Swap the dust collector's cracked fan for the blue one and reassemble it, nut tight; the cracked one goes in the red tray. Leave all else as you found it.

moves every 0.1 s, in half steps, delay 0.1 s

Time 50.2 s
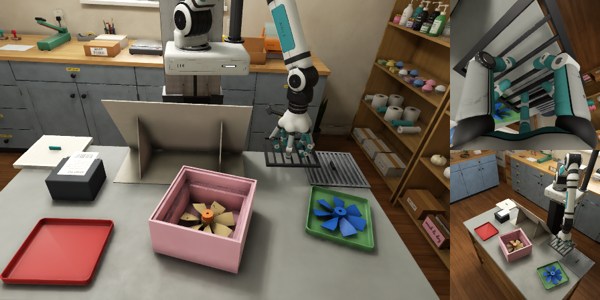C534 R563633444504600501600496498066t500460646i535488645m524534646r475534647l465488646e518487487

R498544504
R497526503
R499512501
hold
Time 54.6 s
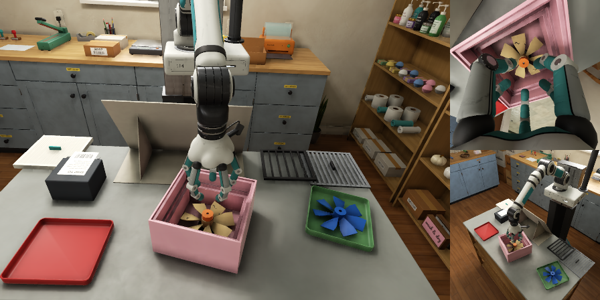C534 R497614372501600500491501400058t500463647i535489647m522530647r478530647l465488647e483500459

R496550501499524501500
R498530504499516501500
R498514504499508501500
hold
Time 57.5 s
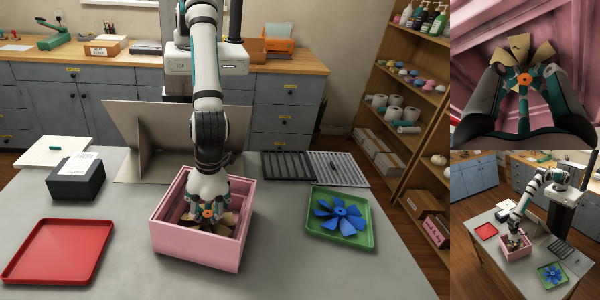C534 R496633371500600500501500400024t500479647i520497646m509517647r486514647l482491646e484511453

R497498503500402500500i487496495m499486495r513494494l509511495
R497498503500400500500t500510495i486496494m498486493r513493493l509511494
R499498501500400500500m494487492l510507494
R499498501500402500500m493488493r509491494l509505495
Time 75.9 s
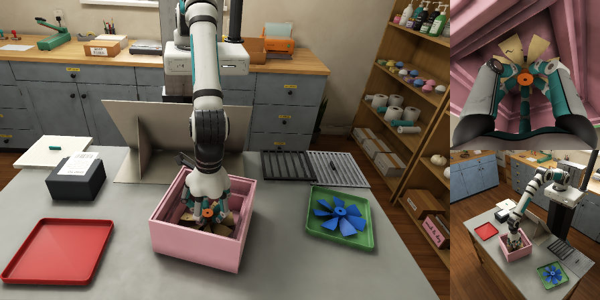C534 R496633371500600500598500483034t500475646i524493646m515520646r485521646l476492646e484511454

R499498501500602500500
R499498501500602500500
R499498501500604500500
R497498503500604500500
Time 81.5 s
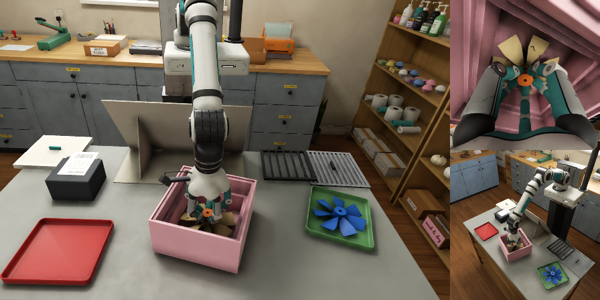C534 R496633371500600500561500579025t500480646i519494645m512517646r488517647l481494646e483511454

R499496501500400500500
R499496501500432500500
hold
R497498503499494499500t500505497i495501498m495495497r507493496l506502497
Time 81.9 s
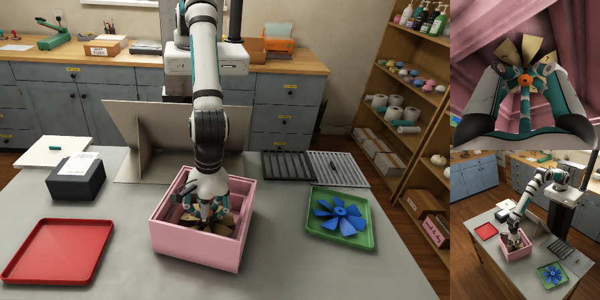C534 R496633371500600501507499600025t500480646i519494645m512517646r488517647l481494646e484511453

hold
hold
R499498501500502500500i496501498m495496497r506493496l506502497
R499496501500504500500t500502499i498501499m498498499r502497498l502501499
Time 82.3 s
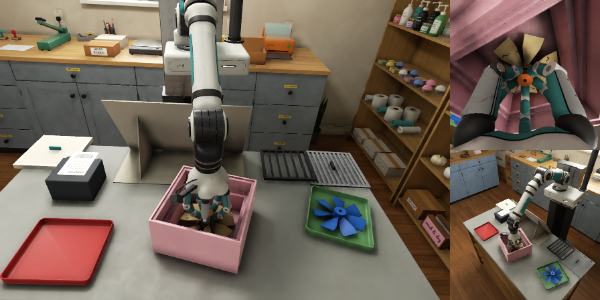C534 R496633371501600500506500600026t500480646i519494645m512517646r488517647l480494646e483511454

R499496501500506500500t500499500i501500500m500501500r499500500l499500500
R499498501500516500500r500501500
R499498501500550500500t500499500i501500500m500501500r500501500
R497498503500584500500t500499500i501500500m500501500r499500500l499499500
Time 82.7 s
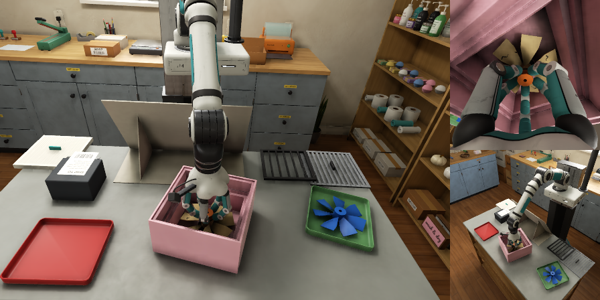C534 R496633371500600500517500598029t500479646i520493646m514518646r487519647l479494646e483511453

R497498503500598500500t500497500i502499500m501502500r498501500l498499500
R499498501500602500500i502499500r498501500
R499498501500602500500i501500500
R499498501500602500500t500499500i501500500r499502499
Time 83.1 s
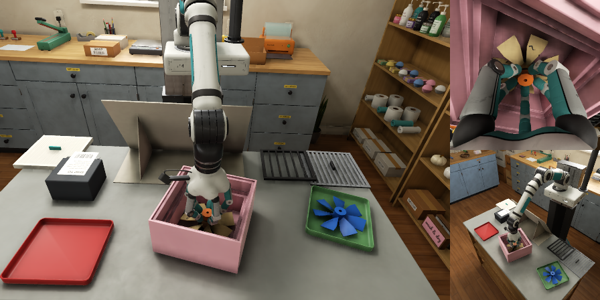C534 R496633371500600500579500561033t500476646i522493646m514520646r486520647l477493646e483511454

R497498503500602500500t500499500i501500500r499501499l499499500
R498498504500602500500
R500498503500602500500i501499501
R499498501500602500500
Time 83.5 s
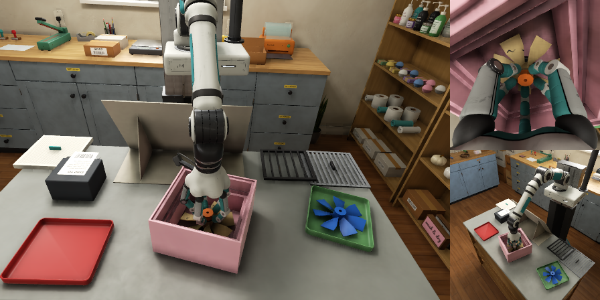C534 R496633371500600500599500488035t500475646i523493646m515520646r485521646l476492646e483510454

R499498501500602500500
R499498501501602499500i501500500
R499498501501602499500
R497498503500602500500
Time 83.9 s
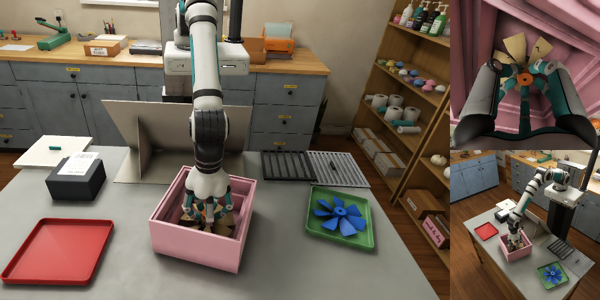C534 R496633371500600500562500421035t500475646i524492647m515520646r485521646l476492646e484511454

R497498503500600500500
R499498501500600500500
R499498501500602500500
R499498501500602500500
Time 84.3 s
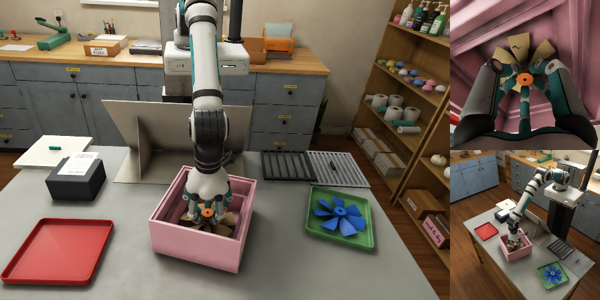C534 R496633371500600500490500401035t500475646i525492647m515520646r485521646l476492646e484511453

R497498503500602500500
R497498503500602500500
R499496501499602499500
R499496501499602499500
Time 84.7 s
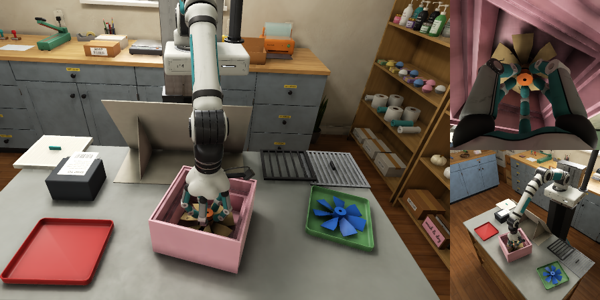C534 R496633371500600500423500437035t500475646i525492647m515520646r485521646l476492646e484511453

R497498503500602500500
R497498503500602500500
R499498501500602500500
R499498501500602500500
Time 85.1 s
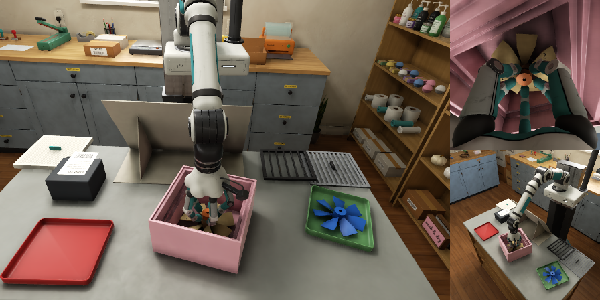C534 R496633371500600500400500509035t500475646i525492647m515520646r485521646l476492646e483511454

R499498501500602500500
R500498503500594500500
R500498503500558500500
R499498501500520500500
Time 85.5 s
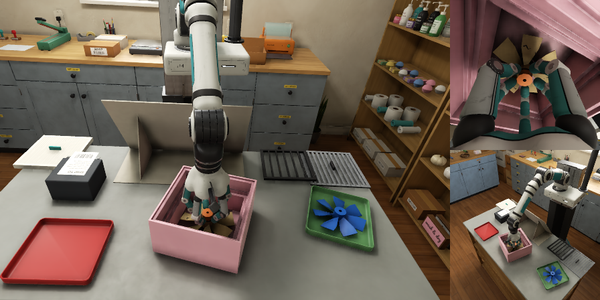C534 R496633371500600500427500568035t500475646i525492647m515520646r485521646l476492646e483511454

hold
R497498503
Rt500501500i499500500m499499500r501499500l501501500
Rt500504500i495501500m497496500r503496500l504502500
R499498501500498500500
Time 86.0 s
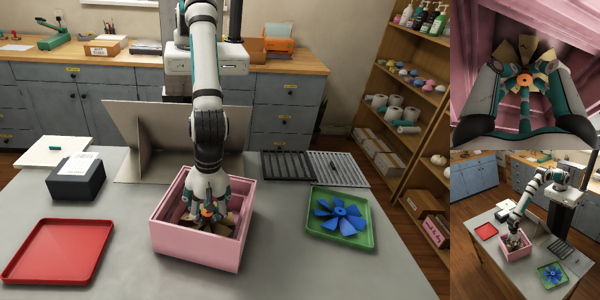C534 R496633371500600500433500574034t500475646i524492647m514520646r485521646l476492646e483511454

R499498501500494500500t500504500i495502500m497496500r503496500l504501500
R499498501500484500500t500500499i499501499m499499499r501499499l502500499
R499498501500448500500t500503498i495502497m497495497r504495497l506502497
R499498501500414500500t500505498i493502496m496493496r505493496l508503496
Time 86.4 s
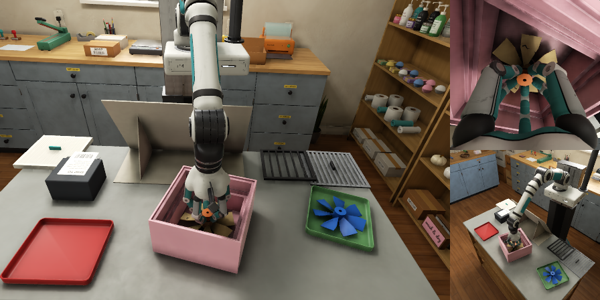C534 R496633371500600500425500566028t500478646i520494646m512518647r487518647l479492647e484511454

R499498501499400499500t500505498m496492496r505494496l508504496
R497498503499396499500t500505498i492502496m495492495r506493496l509505495
R497496503500394500500t500506497i491502496m495491495r507492495l510505495
R499496501500394500500i490503495m494491495
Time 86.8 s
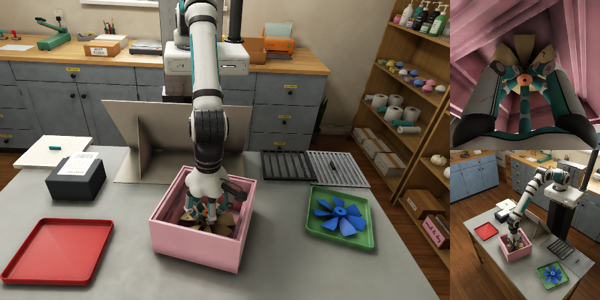C534 R496633371500600500400500496025t500479646i519493646m512517646r488516646l480493646e483511454

R499496501500396500500
R496496501500396500500i491503495l510506495
R496496501500396500500m495491495r506492495
R496496501499396499500
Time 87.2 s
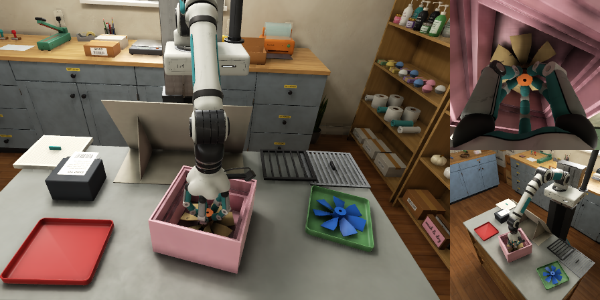C534 R496633371500600500433500426025t500480646i519493646m512516646r488516646l480493646e484511454

R497496500499396499500
R497496500500394500500
R499496501500394500500
R499496501500396500500
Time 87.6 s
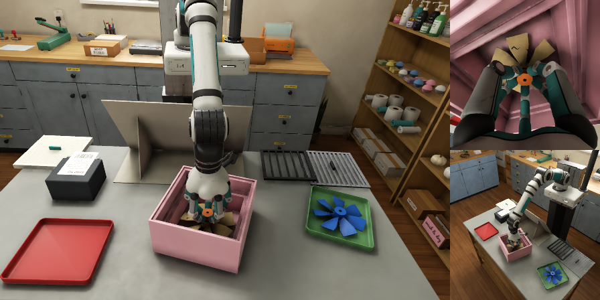C534 R496633371500600500506500400025t500480646i519493646m512516646r488516646l480493646e483511454

R497496500499396501500
R497496500497396500500
R497496500499396499500
R497496500500394500500
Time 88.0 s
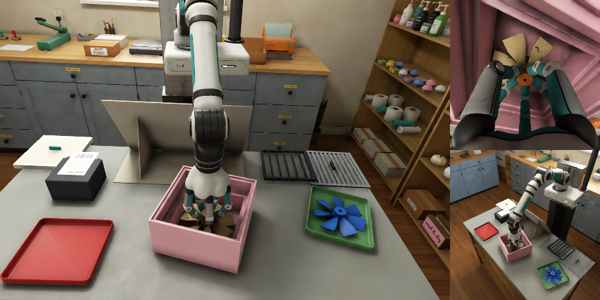C534 R496633371500600500575500434025t500480646i519493646m512516646r489517646l481493646e484511454

R497496500500394500500
R499496501500396500500
R497494500500396500500m493491494r504492496l509505495
R497494500499396499500
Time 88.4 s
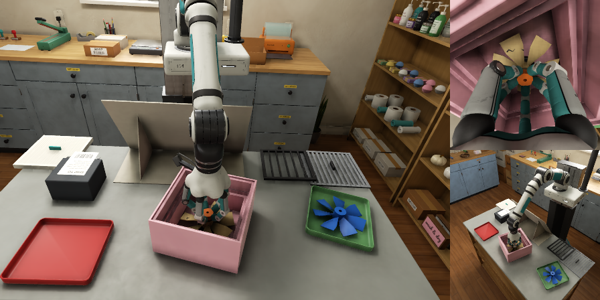C534 R496633371500600501600500508025t500480645i519493646m512516646r489517646l481494646e484511454

R499494501499396499500
R499492501497396500500
R497492500499394501500
R497496503500402500500
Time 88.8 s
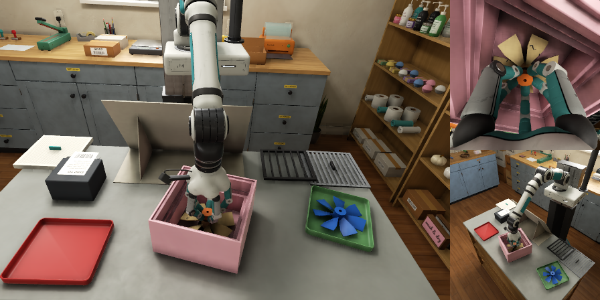C534 R496632371500600500564500577025t500480645i519493645m512516646r488517646l480494646e483510454

R499498501500440500500
R497498503500480500500
Rt500505498i493503497m495492496r503493497l508505496
Rt500503499i495502498m496494497r502495498l506504497
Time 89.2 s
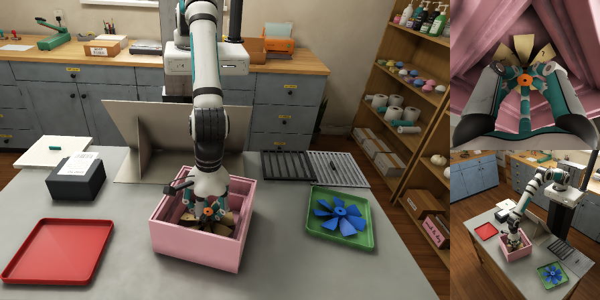C534 R496632371500600500531500595025t500480645i519493645m512516646r488517646l480494646e484510454

R499496501t500503498r502494497
R499490501
R499482501l506504496
R499472501
R497462503
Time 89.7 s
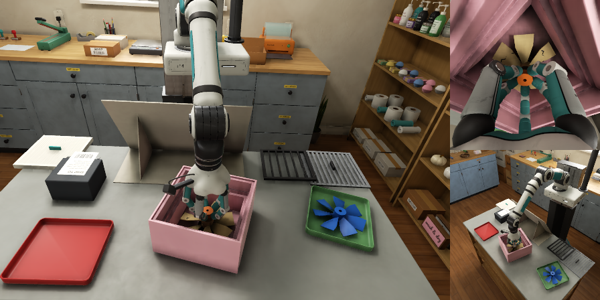C534 R496630371500600500532500595025t500479645i519493646m512517646r488517646l480494646e483509454

R497442503
R500422503
R512414511
R529418520
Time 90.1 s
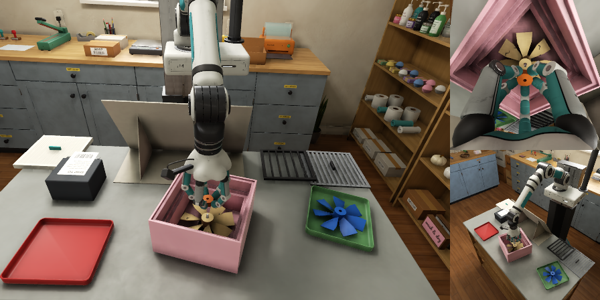C534 R496618371500600500532500595025t500479645i519493646m512517646r488517646l480494646e483502458

R555440535
R576468547
R586486555
R587494556
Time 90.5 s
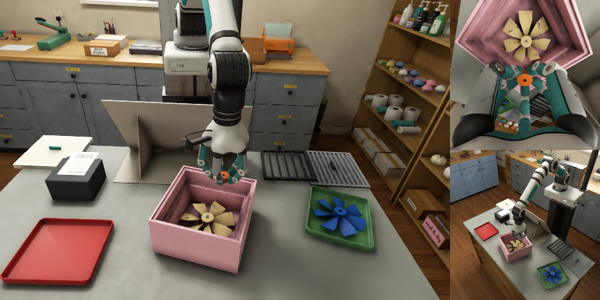C534 R507605378500600500532500595025t500479645i519493646m512517646r488517646l480494646e487493465

R586498555
R587498554
R587500554
R586504555
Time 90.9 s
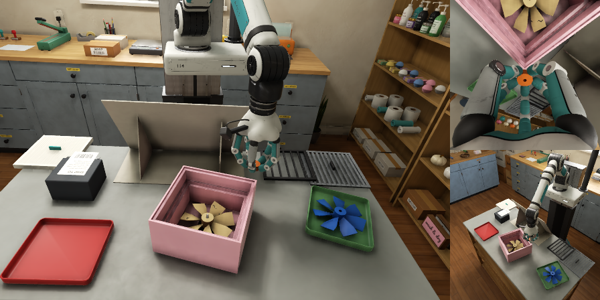C534 R527605390500600500532500595025t500479645i519493646m512517646r488517646l480494646e496489471

R582518553
R576534550
R567556542
R555574535
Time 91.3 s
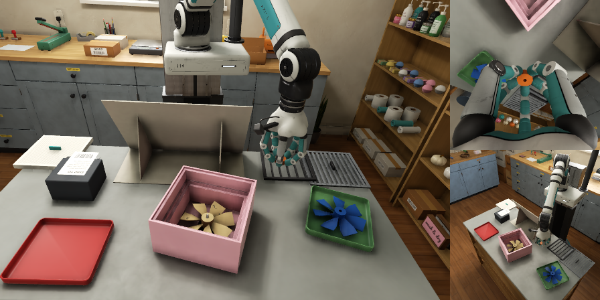C534 R546609401499600500532500595025t500479645i519493646m512517646r488517646l480494646e505489475

R538588525i494503497m495493496r503494497l507503497
R523592517t501505498i493503496m495492495r504493496l508504496
R511590512t501506498i491504496m494491495r505492496l509504496
R502580506l510505495
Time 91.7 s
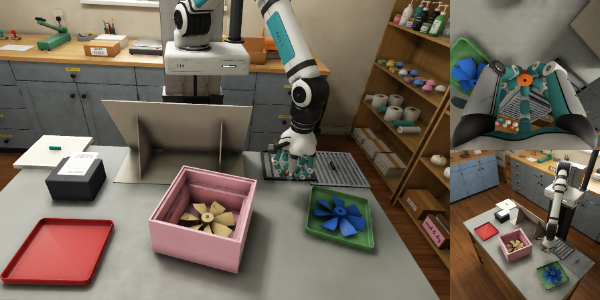C534 R555625406499600500532500595025t500479645i519493646m512516646r488517646l480493646e513499471

R500562503m494491495
R497542503t501505498i493503497m495492496r504493497l508504496
R497524503t501504498i494503497m496493496r503494497l507504497
R499512501t501503498i495503497r503495497l506504497
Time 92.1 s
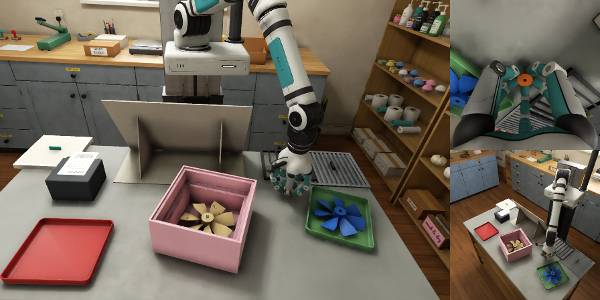C534 R556643407500600500532500595025t500480646i519493646m512516646r488517646l480493646e516508467

hold
hold
hold
Rt500502499i497501498m498497498r501497498l503502498
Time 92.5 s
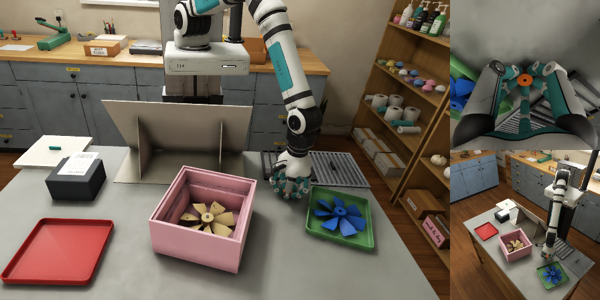C534 R556645407500600500532500595025t500479645i519493646m512516646r488517646l480494646e516509467

Rt500500501i500500501m500500501r500500501l501500500
Rt500499500i501500500m500501500r500501500l499500500
Rr500501500l499500500
Rt500499499i501500499m500500499r499501499
Rt500498500m501501500l499500500
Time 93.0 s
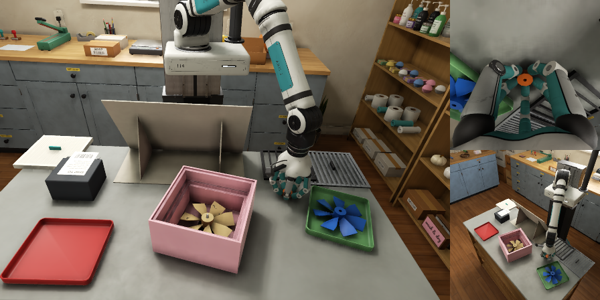C534 R556645407500600500532500595028t500478646i521493646m513518646r487518646l479493646e516509467

Rt500496500i504499500m503503500r498503500l496499500
Rt500497500i503499500l497499500
Rt500497500i504499500m502503500r498503500l497499500
Ri503499500r498502500l498499500
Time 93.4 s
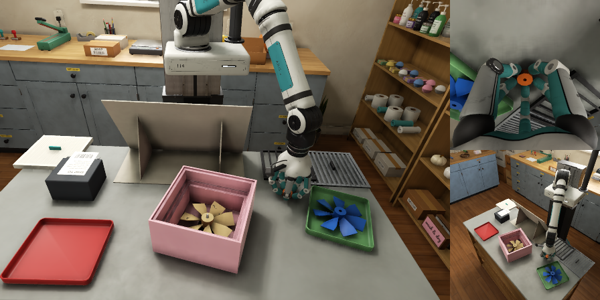C534 R556645407500600500532500595034t500475646i523492646m515520646r486521646l476492646e516509467

Rt500498501i502499501m501502500
R499496501r499501501
Ri501500501
Rl499500500
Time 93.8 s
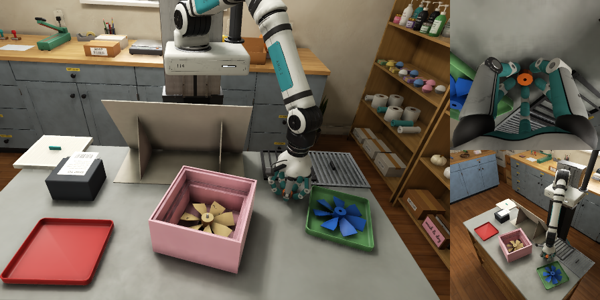C534 R556645407500600500532500595039t500472646i526491646m516522646r484523646l474491646e516509467

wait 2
R496488501t500496500i504499500m502503500r498503500l496499500
R496474501t500493500i507498500m504506500r496506500l493498500
R497452503t500490500i509497500m506508500r494508500l491497500
R496434501t500493500
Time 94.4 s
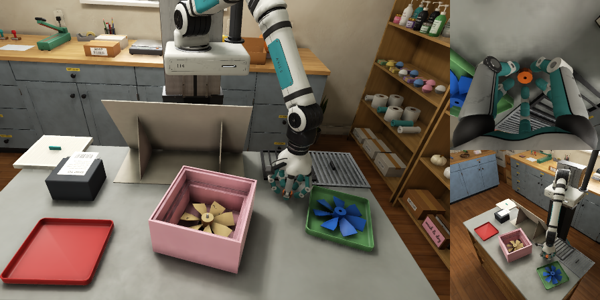C534 R556642407500600500532500595046t500469646i529490647m518525646r482525647l471491646e516507468

R492416497r497503500
R483406493r499501500
R470406484
R456414477
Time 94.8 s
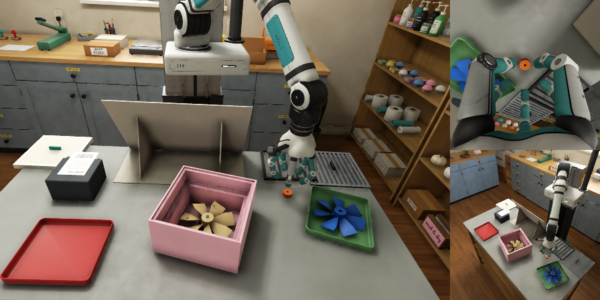C534 R555625406500600500532500595060t500462646i536488647m522531646r478531647l464488646e512497472

R441428467
R429444459
R419466454
R415482452
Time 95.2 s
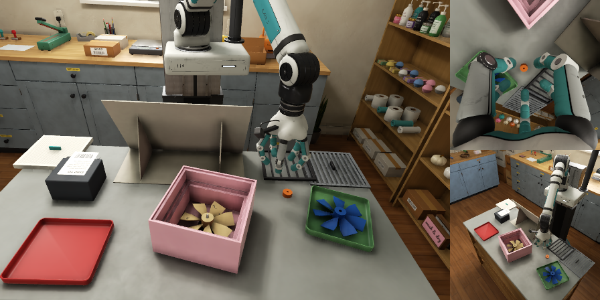C534 R543609399500600500532500595060t500462646i536488647m522531646r478531647l464488646e503489474

R414492451
R411496451
R411498451
R411500451
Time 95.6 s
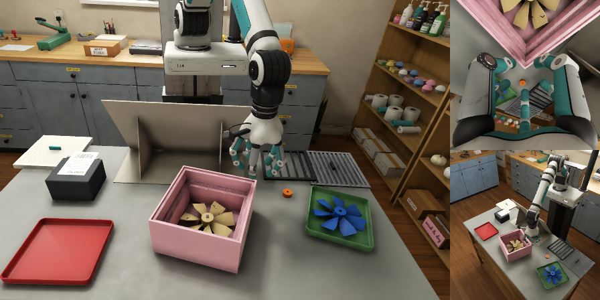C534 R524607388500600500532500595060t500462646i536488647m522531646r478531647l464488646e495490469

R412502452
R414508454
R421524455
R433544463
